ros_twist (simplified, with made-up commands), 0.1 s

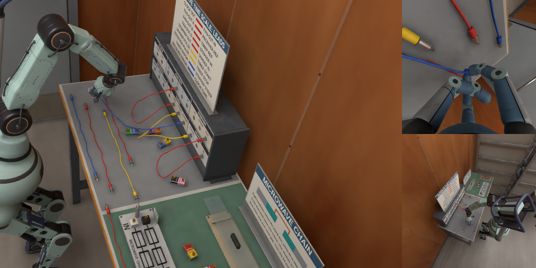R 331 218 53, -21 51 -84, -33 77 55, 17, tips 0 28 101, 11 2 143, -11 1 143. Base. Camera -18 -1400 1418, 36 64 -68, 92 -36 16

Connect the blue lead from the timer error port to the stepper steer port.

twist: {linear: {x: 0.057, y: -0.123, z: 0.143}, angular: {x: -0.14, y: -0.11, z: -0.66}}
gripper: {position: 0.015}
thumb: {thumb_x: 0.000, thumb_y: 0.000, thumb_z: 0.000}
index: {index_x: 0.000, index_y: 0.000, index_z: 0.000}
middle: {middle_x: 0.000, middle_y: 0.000, middle_z: 0.000}
cmd_vel: {linear: {x: 0.000, y: 0.000}, angular: {z: 0.00}}
